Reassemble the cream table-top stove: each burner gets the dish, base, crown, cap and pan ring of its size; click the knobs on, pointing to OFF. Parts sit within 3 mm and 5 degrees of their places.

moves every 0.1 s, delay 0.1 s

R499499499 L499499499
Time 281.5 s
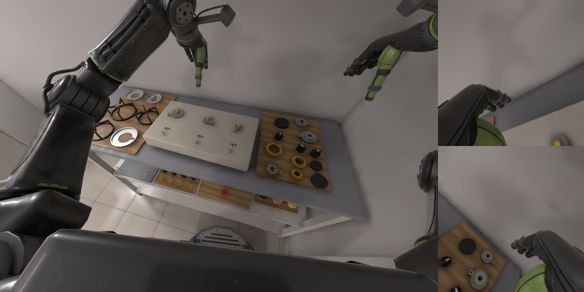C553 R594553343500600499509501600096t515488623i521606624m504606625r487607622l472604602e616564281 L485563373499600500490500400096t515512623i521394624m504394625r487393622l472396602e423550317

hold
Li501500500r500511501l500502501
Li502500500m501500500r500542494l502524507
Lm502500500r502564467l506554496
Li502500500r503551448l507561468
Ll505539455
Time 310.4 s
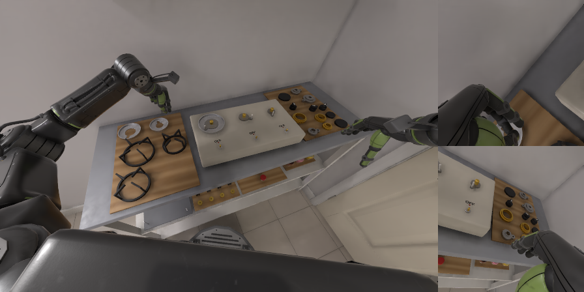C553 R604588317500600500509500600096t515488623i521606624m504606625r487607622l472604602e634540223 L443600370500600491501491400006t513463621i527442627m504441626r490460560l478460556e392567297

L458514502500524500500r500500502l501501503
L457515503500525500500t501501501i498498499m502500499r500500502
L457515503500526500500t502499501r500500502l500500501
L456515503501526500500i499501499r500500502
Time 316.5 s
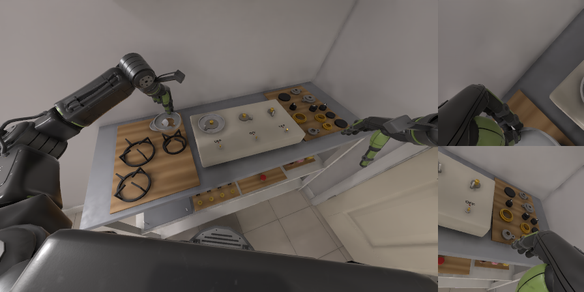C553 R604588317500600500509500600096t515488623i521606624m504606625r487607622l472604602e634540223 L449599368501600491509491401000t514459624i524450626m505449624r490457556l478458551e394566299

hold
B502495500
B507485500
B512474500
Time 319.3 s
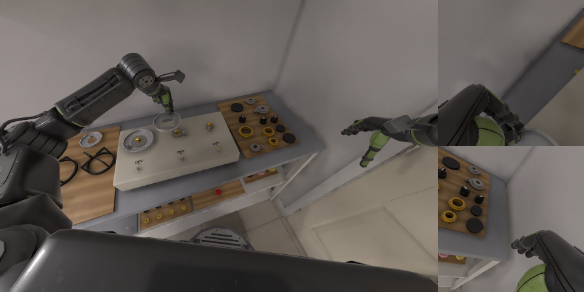C553 R604588317500600500509500600096t515488623i521606624m504606625r487607622l472604602e634540223 L449599368501600491510491401000t514460624i524451625m505449624r490457556l478458551e394566299

L503497499500498500500
L507495497500496500500
L514495495500493500500
L521498494500489500500
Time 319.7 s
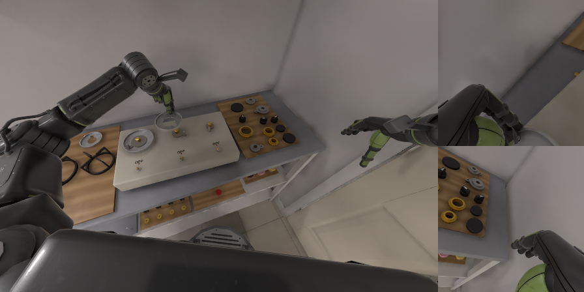C553 R604588317500600500509500600096t515488623i521606624m504606625r487607622l472604602e634540223 L451598368501600491514491401000t514460624i523450625m505449624r490457556l478458551e395566300

L523504494500488500500
L520510494500488500500
L512512495500491500500
L504509497500495500500
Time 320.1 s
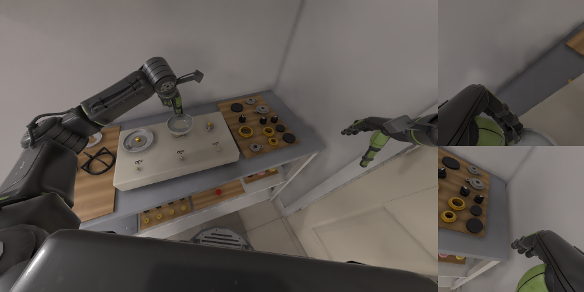C553 R604588317500600500509500600096t515488623i521606624m504606625r487607622l472604602e634540223 L460600366503600492530492405000t514460624i523450625m505449624r490457556l478458551e403568305

L500504499
L499501499
hold
hold
L490501500500497500500
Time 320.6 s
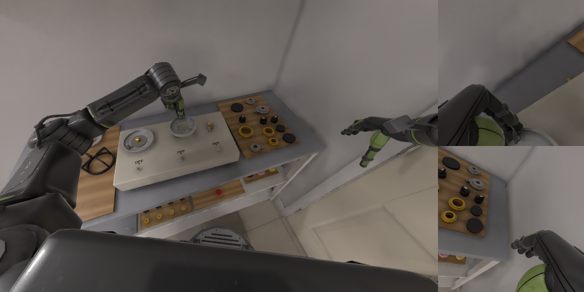C553 R604588317500600500509500600096t515488623i521606624m504606625r487607622l472604602e634540223 L461603365503600492533492406000t514460624i523450625m505449624r490457556l478458551e404570306

L481503500500495500500
L479504500500494500500
L482504499500495500500
L487504499500496500500
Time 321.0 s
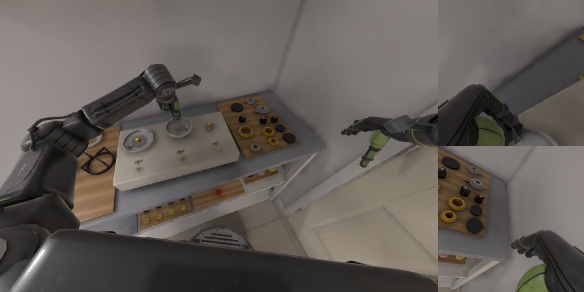C553 R604588317500600500509500600096t515488623i521606624m504606625r487607622l472604602e634540223 L455604366503600492539492408000t514460624i523450625m505449624r490457556l478458551e401571304

L491504500500497500500t505468484i494522488
L495508500
L498512499
L499514499
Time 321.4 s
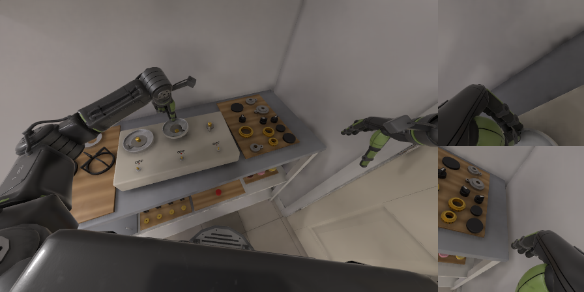C553 R604588317500600500509500600096t515488623i521606624m504606625r487607622l472604602e634540223 L451607366503600492543492410000t513460624i523451625m505449624r490457556l478458551e400572302

L499513499
L499511499e498501498
L499508499
hold
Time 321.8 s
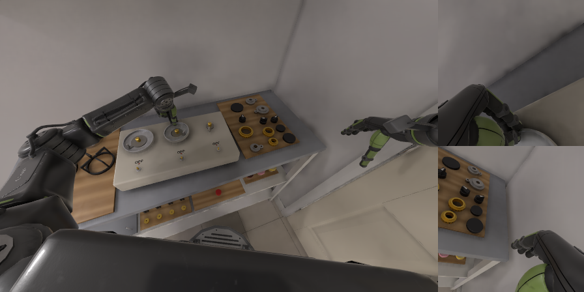C553 R604588317500600500509500600096t515488623i521606624m504606625r487607622l472604602e634540223 L451613366503600492543492410000t513460624i523451625m505449625r490457556l478458551e399573301

hold
hold
Lt502483493i497511495m500508496
Lt500499500i500499500m500501500
Lt500502500i500498500m500498500
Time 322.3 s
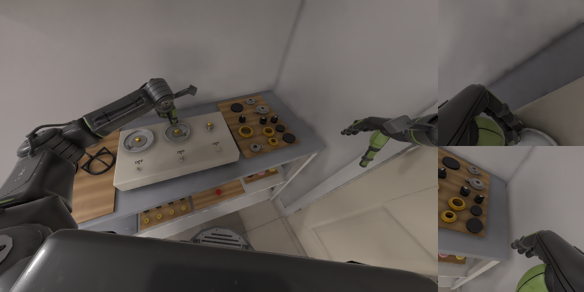C553 R604588318500600500509500600096t515488623i521606624m504606625r487607622l472604602e634540224 L451613366503600492543492410000t513460624i524451625m504449624r490457556l478459551e399573301

Lt500504500i500496500m500496500
Lt501507500i500490500m500492500r500501502l500501501
Lt501508500i500489500m501492500r500502504l501503503
L499500499t502506500i500494500m501497500r500501503l500502505
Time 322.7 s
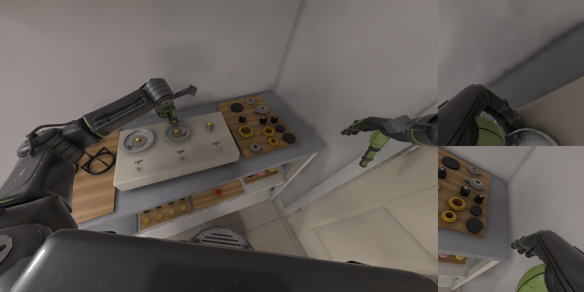C553 R604588318500600500509500600096t515488623i521606624m504606625r487607622l472604602e634540224 L451613366503600492543492410006t514464624i524444625m504443625r490458557l478459551e399573301

L500494498t502510500i500496500m501496500r500501506
L499484498t502508501m501497501r500501505l500500502
L491472498500498499500t500501501i500498500r500501505l501500502
L479464498500495499500t499497500
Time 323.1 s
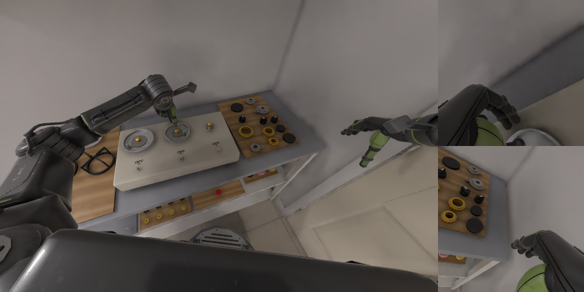C553 R604588317500600500509500600096t515488623i521606624m504606625r487607622l472604602e634540223 L451609366503600492543491410021t516474624i524438625m506438625r490460564l478461556e399572301

L461471497500492500500l500500502
L444488496500489500500t500497500r500500501l500500502
L434501496500487500500
L433506496500486500500l500500502e472491471
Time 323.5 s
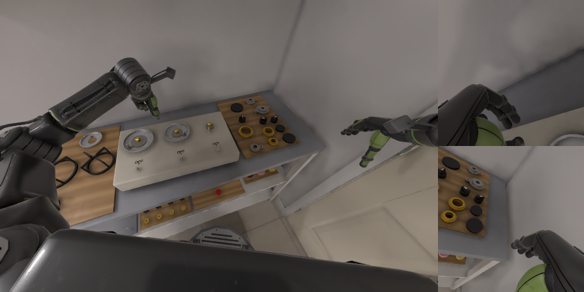C553 R604588317500600500509500600096t515488623i521606624m504606625r487607622l472604602e634540223 L432601365505600493555491417017t515470624i524437625m506437626r490460566l479461558e391568296

L434508495500486500500
L435508495500487500500
L436510496500487500500
L436511496500487500500
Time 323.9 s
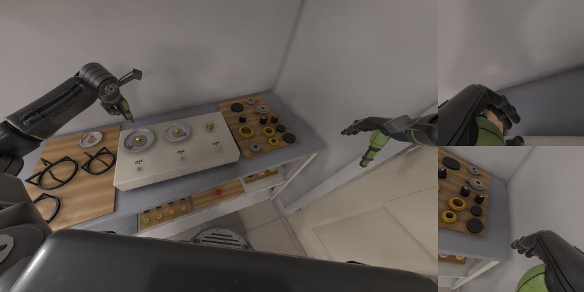C553 R604588318500600500509500600096t515488623i521606624m504606625r487607622l472604602e635540224 L404604363507600494570491430016t515469624i524437625m506437626r490460566l478461560e381564284

L436511495500487501500
L435511495500487501500
L436512495501486500500
L436513495501486500500
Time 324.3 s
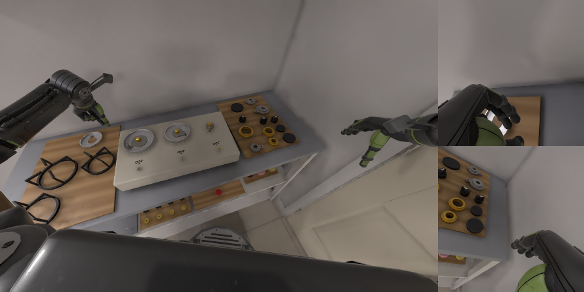C553 R604588318500600500509500600096t515488623i521606624m504606625r487607622l472604602e635540224 L376610361508600495583491445016t515469624i524437625m506437626r490460566l478461560e376563275

L438513496500487501500
L442512496500488501500e501498502
L454510497500490501500e503500505
L469505497501493501500
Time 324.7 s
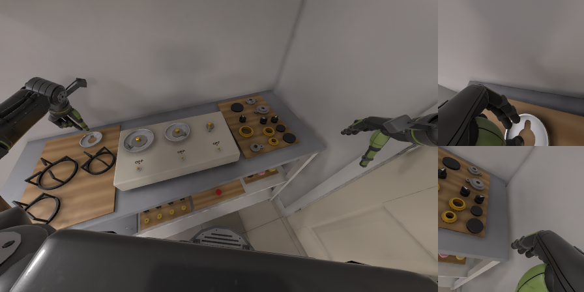C553 R604588318500600500509500600096t515488623i521606624m504606625r487607622l472604602e635540224 L350615359509600496592491461016t515469624i524437625m506437626r490460566l478461560e376562274

L486503498
hold
L501499500500500500500
hold
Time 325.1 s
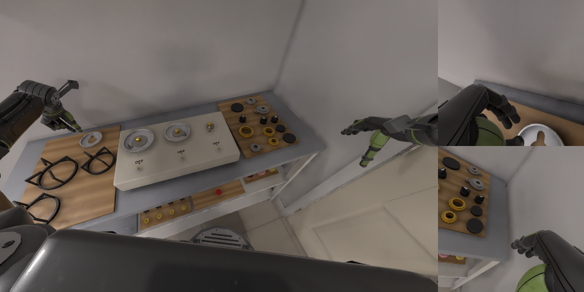C553 R604588318500600500509500600096t515488623i521606624m504606625r487607622l472604602e635540224 L344617359508600497593491465016t515469624i524437625m506437626r490460566l478461560e376563275

hold
L501498499
hold
L499501499
L495509501
L493517502
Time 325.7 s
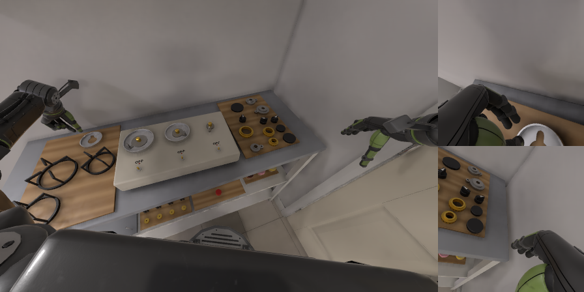C553 R604588318500600500509500600096t515488623i521606624m504606625r487607622l472604602e635540224 L344617359508600497593491465016t515469624i524437625m506437626r490460566l478461560e377563276

L494520502
L496520501
L499519500
L500516499t500495500i500505500m500505500
